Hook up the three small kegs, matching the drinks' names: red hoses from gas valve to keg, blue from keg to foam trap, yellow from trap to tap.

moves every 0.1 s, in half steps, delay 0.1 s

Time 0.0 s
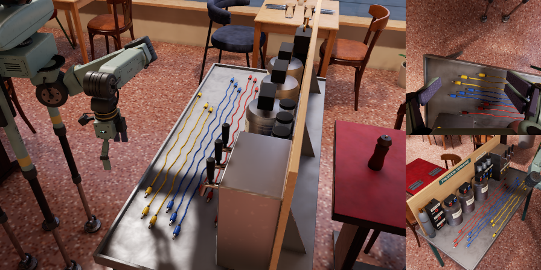C538 R427680456499600500511500599120e440635544

hold
R500506500
R500520500e500518500
R500536500e500536500
R500544500e500544500
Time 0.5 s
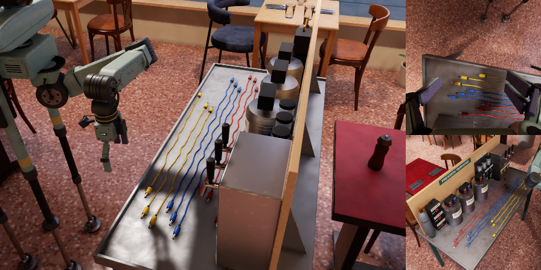C538 R427684456499600500511500599120e440640544

R500542500e500542500
R500536500e500540500
R500518500e498522500
hold
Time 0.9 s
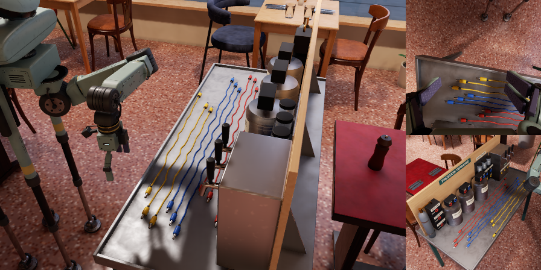C538 R427692456499600500511500599120e440647544

hold
hold
hold
hold
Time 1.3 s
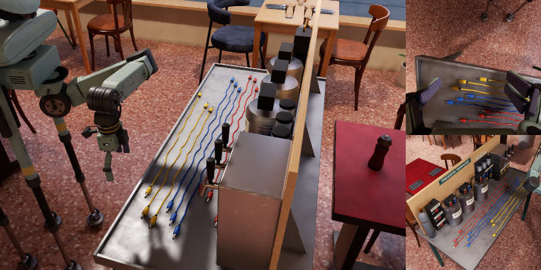C538 R427691456499600500511500599120e440647544

B501502499
B504505498
B508510497
B511515495
B515519494
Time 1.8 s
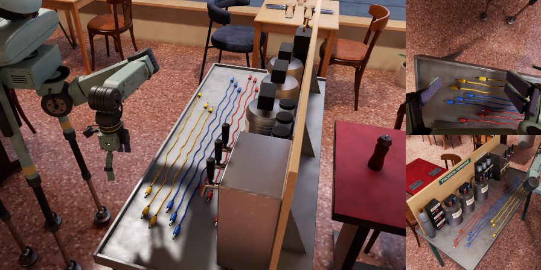C538 R429691457500600500512500599120e444647546

B518523492
B521527491
B524531489
B526534488
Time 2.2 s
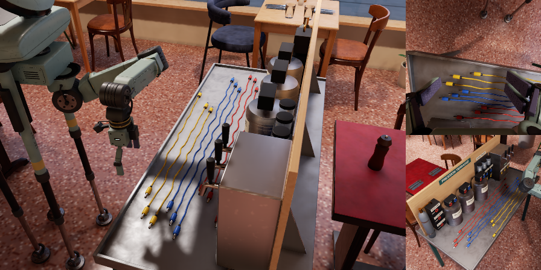C538 R437691464500600500514500599120e454647552

B528536488
B530538487
B532540486
B533542486
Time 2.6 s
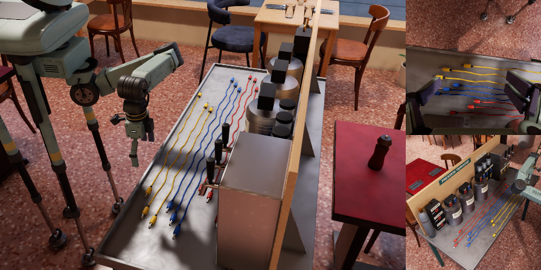C538 R448691473500600500518500598120e469647561

B532542486
B533543485
B533542485
B533541486
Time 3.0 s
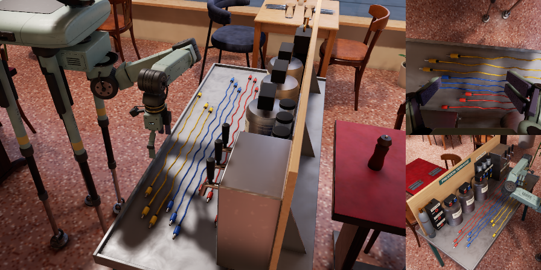C538 R460691482499600500522500598120e482647568

B531539487
B530538487
B528536488
B525533489
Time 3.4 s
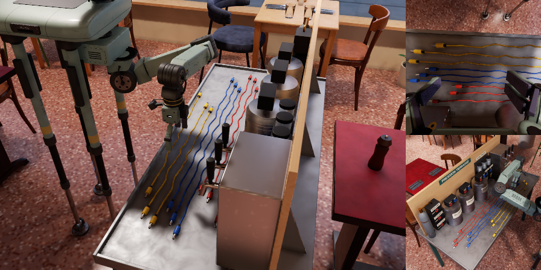C538 R473691491499600500526500597120e499647576

B522529490
B520525491
B517522492
B513518494
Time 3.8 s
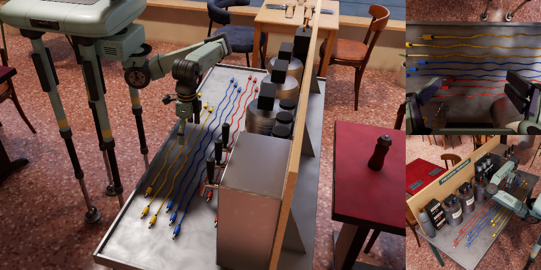C538 R483691498499600500529500596120e512647582

B510513496
B507508497
B503503499
hold
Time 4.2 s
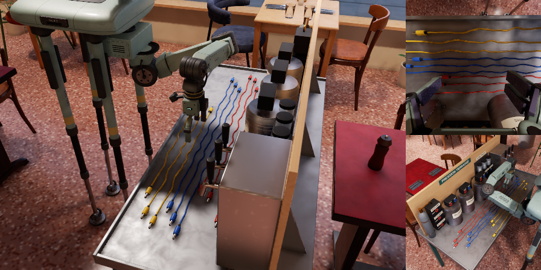C538 R488691501499600500530501595120e518647585

hold
hold
hold
E497499
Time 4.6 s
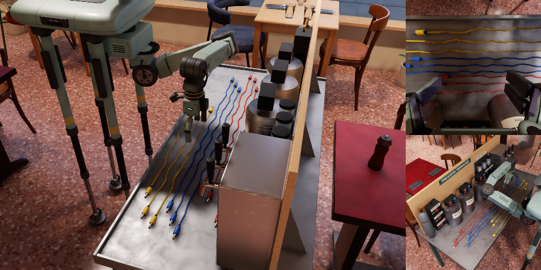C538 R488691501499600500530500595120e518647585

E487498
E477496
E478496
hold
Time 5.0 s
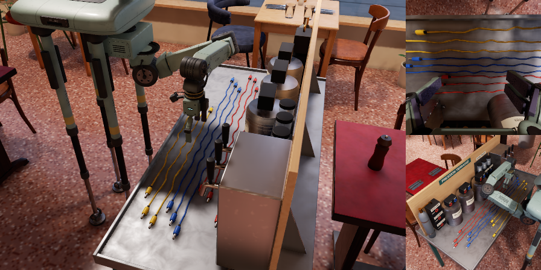C538 R488691501499600500530500595120e518647585

hold
hold
hold
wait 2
R495508509500490515460
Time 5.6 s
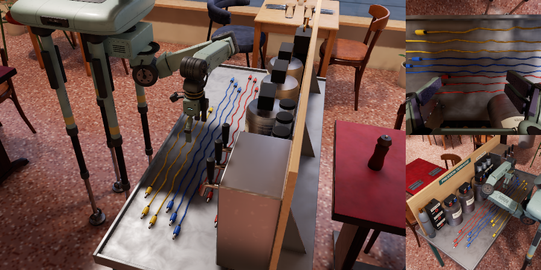C538 R488691501499600500530500595120e518647585

R489518520501478532460
R486522532502464549460
R482518539502454565460
R485502540502448569460
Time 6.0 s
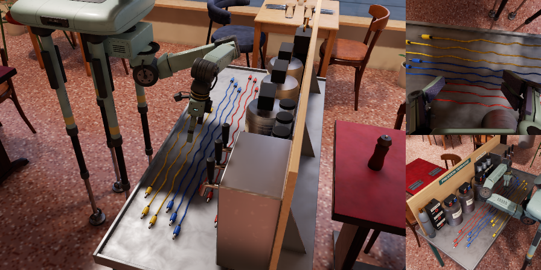C538 R486694505477597499514505599106e521655591

R489486540504444568460
R497466538504442568460
R507452536502440569460e483568606
R518440536502440569460e472560611
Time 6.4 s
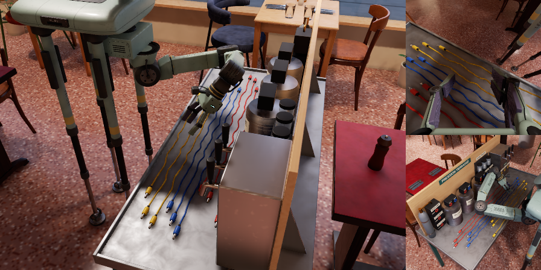C538 R484690514432570478466497594065e522676617

R527430536502440569464
R537422540501440567500
R548418544503442566500
R557414549502444569500
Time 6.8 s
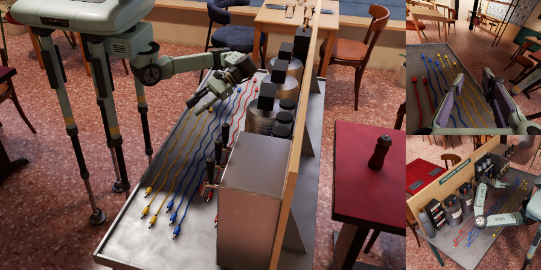C538 R490677522423537448437473573033e515686635

R565412552499444568500
R570414559499446568500e418518593
R576418567498448571500e412512587
R582424573495448572500e405506581
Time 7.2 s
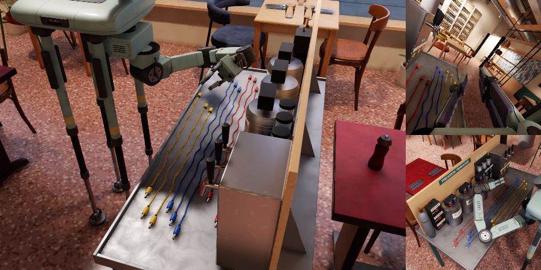C538 R504657534443501418436438545025e498692657

R585430578493448573500
R585440585491452574500
R588448590487452574500
R586462596482454573500
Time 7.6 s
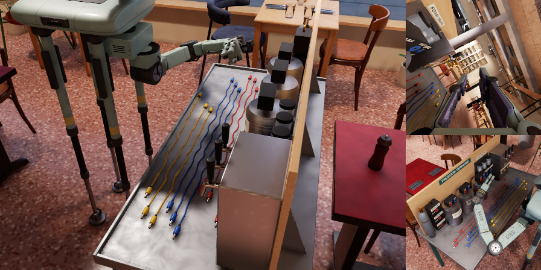C538 R524640554491473404470409528025e471691676

R588474605478454575500
R585486609476456574500
R581498609472458571500
R576512613470458570500
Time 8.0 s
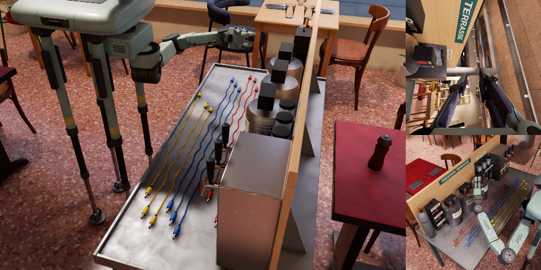C538 R543635578540467415512410541025e449684683

R572526619465456570500
R565538622463456569500
R555548620461456565500
R547558621460454563500
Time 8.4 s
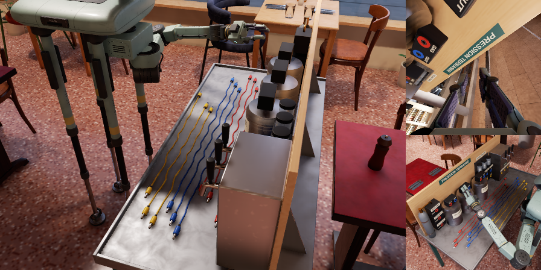C538 R558642604579479443536439571025e433673684

R541568622458452562500
R530574618454452560500
R519580612454452555500
R509586605454448555500
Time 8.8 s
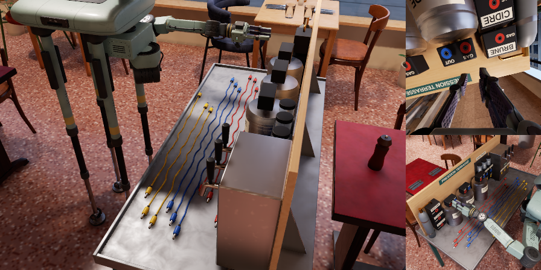C538 R565655628596503473527478594025e426664683

R502590600453446556500
R494590586454444553500
R488590573455442551500e534458492
R484586557457440552500e550452489
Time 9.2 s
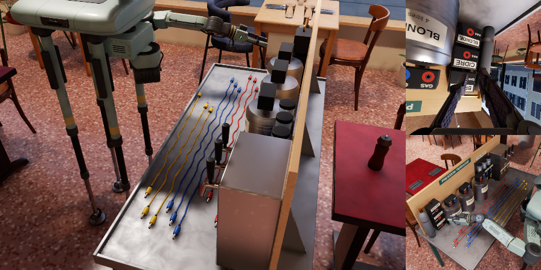C538 R566675650592539504488518598025e426657681

R482580539459440551500e567474494
R482574514462438552500e589488494
R486564489464438553500e610500491
R490550452468438556500e635498478
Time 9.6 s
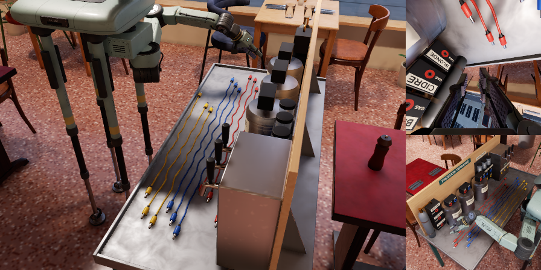C538 R562693659563575521438532571025e440651680

R496540421472440556500e647482457
R503522411482456547500e629474445
R504508415488468538500
R502508451495484519500
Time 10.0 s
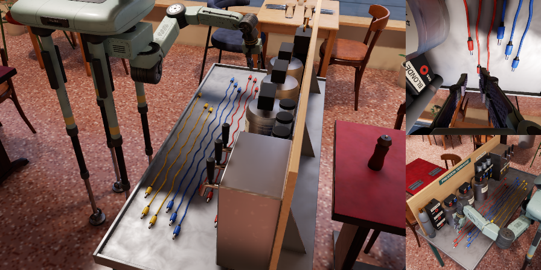C538 R560702645519596521406511532025e468648672

R502518484
R499530498
R500534500
R500530500500500500500
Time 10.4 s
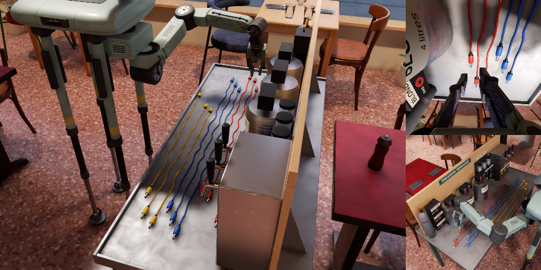C538 R560707638509598520403503525025e476650669

R501522502
R500512500
hold
hold
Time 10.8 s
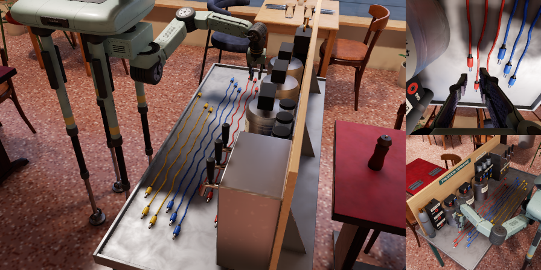C538 R560711638509598520403503525025e476652669

hold
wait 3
R508506508
R517514519
R532528534e514514498
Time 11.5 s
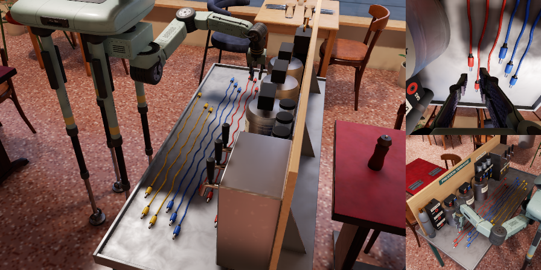C538 R561712639509598520403503525025e476652669

R543540542500502500500e520520496
R536546537
R522548525
R511534510
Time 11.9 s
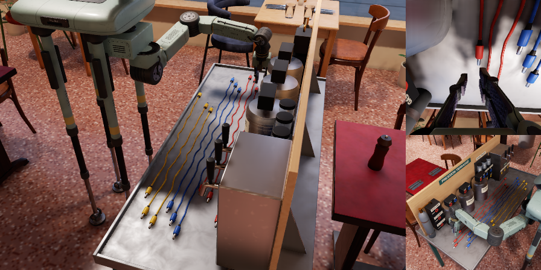C538 R569722648508598520403503526025e480659669

R503522503
R500508500
hold
hold
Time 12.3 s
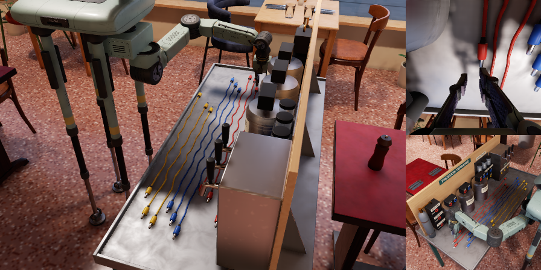C538 R570725648509598520403503526025e481660669

R500502500
R499506498
R499508498
R500506500
R500506500
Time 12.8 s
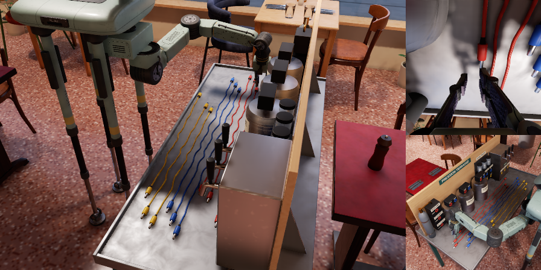C538 R570726648509598520403503526025e481661669

R500508500
R500508500
R500500500
hold
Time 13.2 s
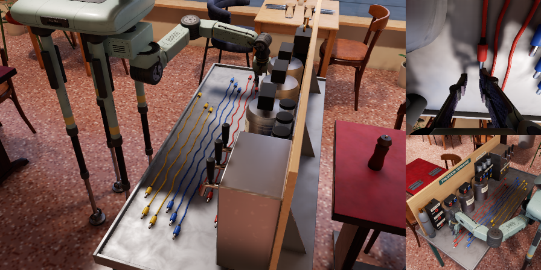C538 R570727648509598520403503526024e481662670

hold
hold
hold
hold
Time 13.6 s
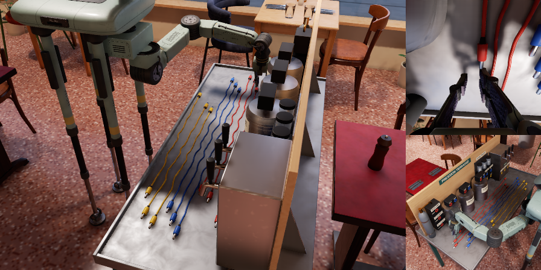C538 R570727648509598520403503526025e481662670

R499500498
R494498501
R490498502
R483498501
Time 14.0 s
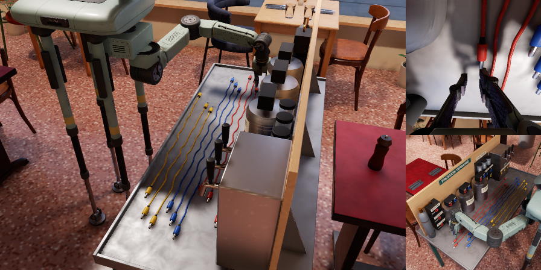C538 R569726648509598520403503526025e480661670

R481500495
R485500485
R489500474501500502500
R491500469
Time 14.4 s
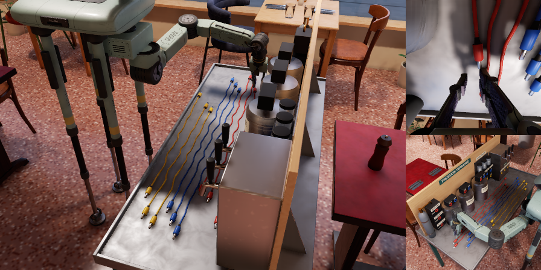C538 R565726646509598520403503526025e478661671

R491500469
R491500469
R493500468e505494496
R492500466e508488492
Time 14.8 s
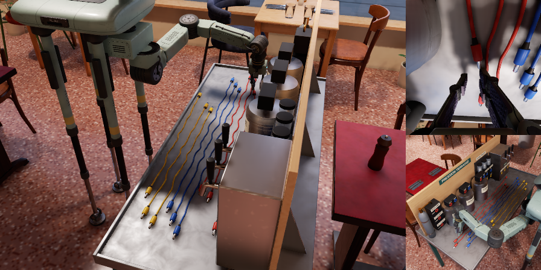C538 R564726640508598521403503526025e479661670

R492500471
R494500476
R496500482
hold
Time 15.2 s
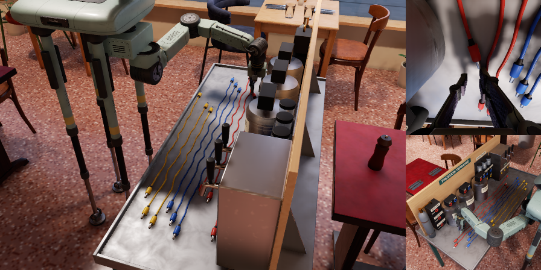C538 R562726634508598521403503526025e481659669

R499500498
hold
hold
hold
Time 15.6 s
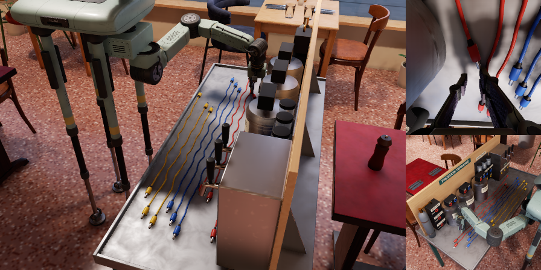C538 R562726633508598520403503526025e481659669

hold
hold
R500492500
R500482500
R501466502
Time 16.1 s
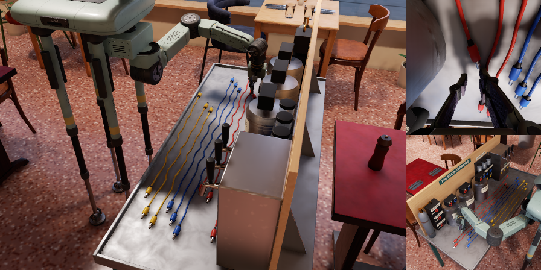C538 R562726633508598520403503526025e481659669

R502454505
R505450515
R507452521499500498500e488476499
R505466517
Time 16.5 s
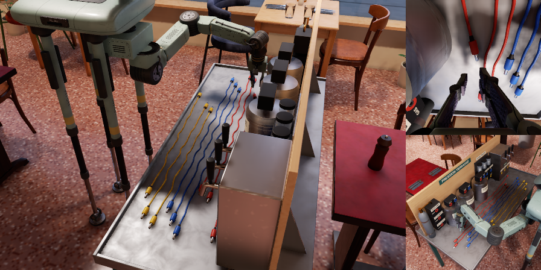C538 R562716634508598520403503526025e480656668

R504478514
hold
hold
hold
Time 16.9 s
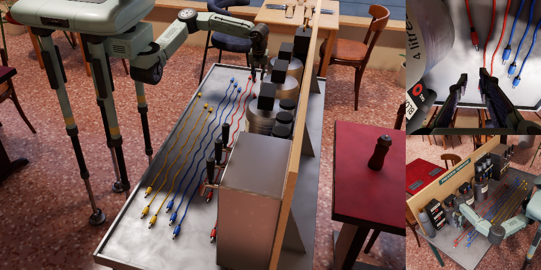C538 R563711637509598520403504526025e478653668

R500500500
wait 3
R497500497
R490500493500498500500
R478500486499494498500
R472500475498492496500
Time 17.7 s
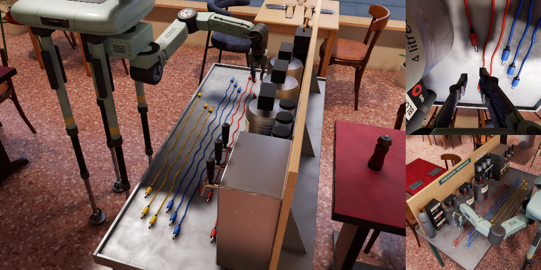C538 R562711636509598520403504525025e478653669

R472500462500488496500
R479500452500486496500e507486490
R493500450498488496500e518488486
R506500458499490498500e525492482
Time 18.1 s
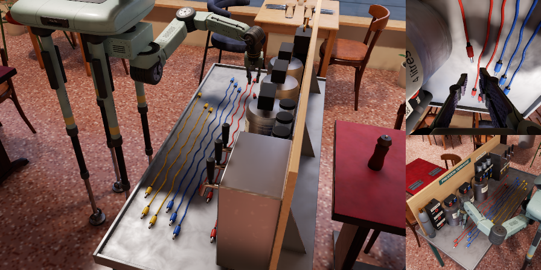C538 R557711629511597521402507517025e477651669

R508500473
R504500485500498500500
R502500495
R502500499
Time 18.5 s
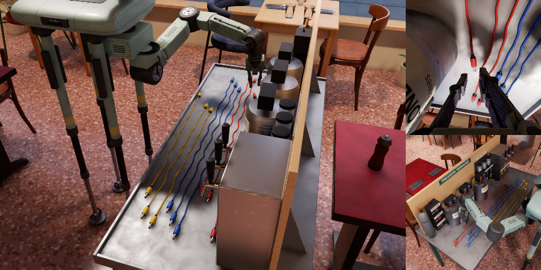C538 R557711622510597521401508512025e481650666

hold
hold
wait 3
R499510494499498498500
R501522487499496498500
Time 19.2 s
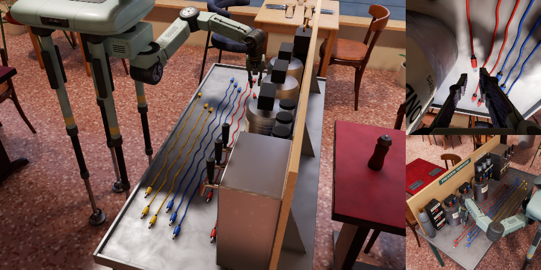C538 R558711622510597521401508512025e481650666

R502540479500494500500
R503554477500492500500
R501556482
R500548491e509518500
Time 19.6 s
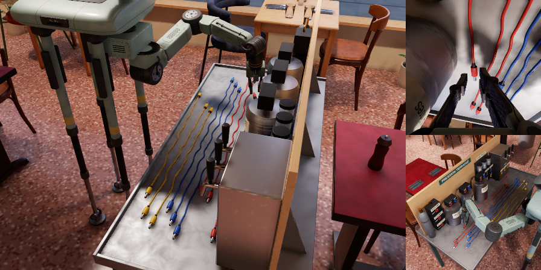C538 R558719618510597521401508508025e484654665

R499530498e503510501
R500514500e501506502
R500506500e497502503
hold
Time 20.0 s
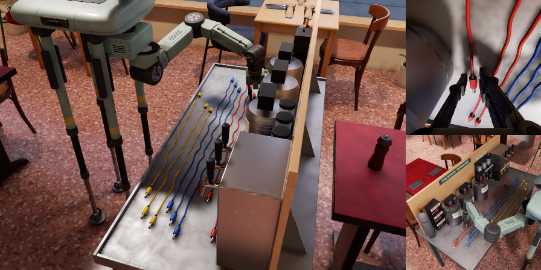C538 R558726617510597521401509507024e486657665

hold
R500504500500500500476
hold
hold
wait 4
